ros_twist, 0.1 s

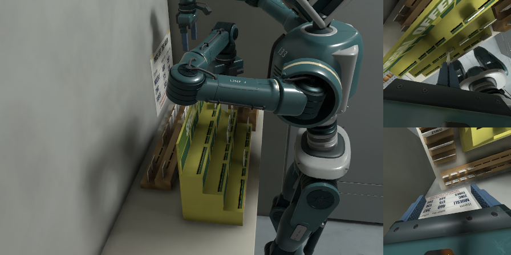R 499 -261 347, -1 0 -100, 0 100 0, 110. L 295 50 298, 0 6 -100, -71 -70 -4, 2. Base. Camera 68 1135 922, 25 -79 -56, -96 -27 -6

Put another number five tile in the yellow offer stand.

right_twist: {linear: {x: 0.000, y: 0.000, z: 0.000}, angular: {x: 0.00, y: 0.00, z: 0.00}}
right_gripper: {position: 0.110}
left_twist: {linear: {x: -0.148, y: -0.021, z: -0.246}, angular: {x: 0.08, y: 0.07, z: -1.33}}
left_gripper: {position: 0.000}
cmd_vel: {linear: {x: 0.000, y: 0.000}, angular: {z: 0.00}}
